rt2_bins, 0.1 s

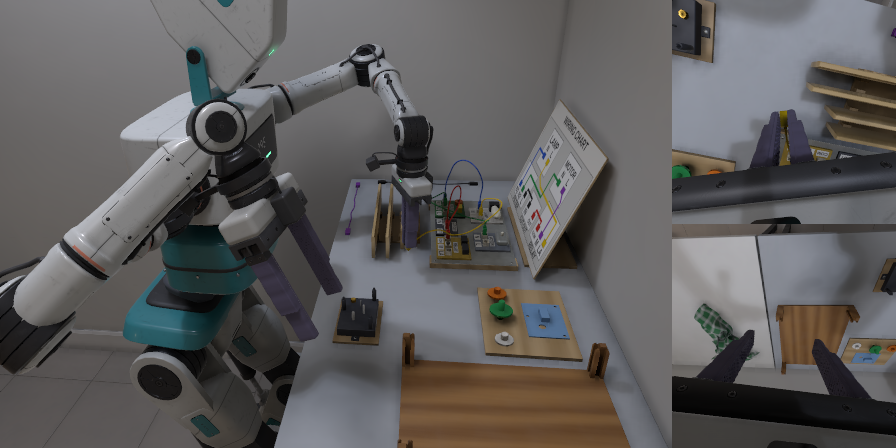R 344 -395 277, 43 -6 -90, 13 99 0, 89. L 428 136 77, -1 0 -100, -40 92 0, 12. Base. Camera 489 -945 699, -18 86 -47, 98 18 -5

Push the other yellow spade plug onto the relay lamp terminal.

0 128 128 128 128 128 128 78 132 131 128 133 115 122 255 128 128 128
